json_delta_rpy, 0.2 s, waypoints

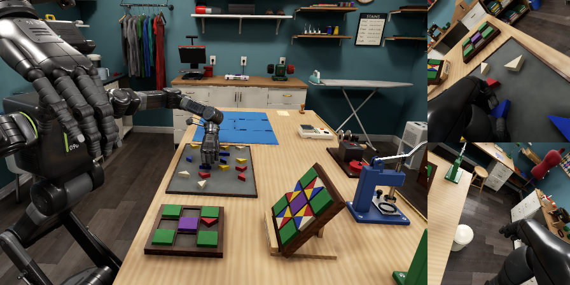R 556 -397 418, 0 0 -100, 100 0 0, 96, tips 15 -12 123, 21 106 124, 4 106 125, -13 107 122, -28 104 102. L 393 324 16, 1 -4 -100, -31 95 -4, 12, tips 18 -27 106, 18 -64 108, 6 -44 71, -10 -40 63, -22 -39 57. Camera 854 -631 540, -38 85 -36, 91 41 2

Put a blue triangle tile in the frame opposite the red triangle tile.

{"right": {"position": {"x": -0.5, "y": 0.5, "z": -0.5}, "rotation": {"roll": 0.0, "pitch": 0.0, "yaw": 0.1}}, "left": {"position": {"x": 16.6, "y": -36.4, "z": 40.0}, "rotation": {"roll": 0.0, "pitch": -0.1, "yaw": 0.0}, "grip": 0.10, "thumb": {"thumb_x": -0.3, "thumb_y": -0.9, "thumb_z": -0.6}, "index": {"index_x": 0.1, "index_y": 2.2, "index_z": -0.9}, "middle": {"middle_x": 0.0, "middle_y": 0.0, "middle_z": -2.2}, "ring": {"ring_x": 0.0, "ring_y": -0.5, "ring_z": -0.8}, "little": {"little_x": 0.6, "little_y": -0.4, "little_z": -0.6}}}
